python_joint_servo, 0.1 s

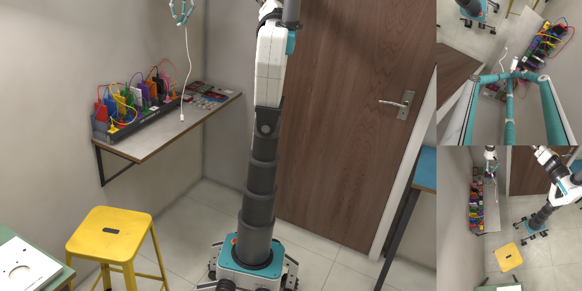R joints 121 68 -89 117 111 -110 69, 460 -355 1343, 6 -2 -100, 95 -29 7, 4, tips 0 -7 200, 8 5 199, -7 5 200. Torso joints 512. Base. Camera -104 1242 1737, 20 -83 -52, -97 -25 4
arm.servo_j([2.117, 1.187, -1.550, 2.039, 1.937, -1.918, 1.205])
arm.gripper.move(0.004)
arm.move_thumb(0.000, -0.007, 0.200)
arm.move_index(0.008, 0.005, 0.199)
arm.move_middle(-0.007, 0.005, 0.200)
torso.move(0.512)
base.move(0.000, 0.000, 0.000)

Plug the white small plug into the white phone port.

arm.servo_j([2.122, 1.239, -1.566, 2.023, 1.908, -1.933, 1.133])
arm.gripper.move(0.000)
arm.move_thumb(0.000, 0.000, 0.198)
arm.move_index(0.003, 0.002, 0.197)
arm.move_middle(0.001, -0.001, 0.197)
base.move(0.000, 0.000, 0.001)
